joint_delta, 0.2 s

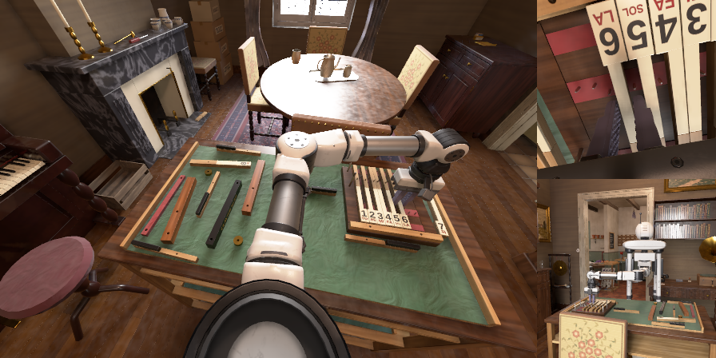R joints 6 92 89 87 89 91 99, 616 -432 58, 1 -1 -100, 20 98 0, 17. Torso joints 622. Base. Head -1 47. Camera 249 -1 573, 68 -1 -74, -2 -100 0

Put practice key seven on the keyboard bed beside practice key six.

R499509492497491508503483 B500500500 E501499
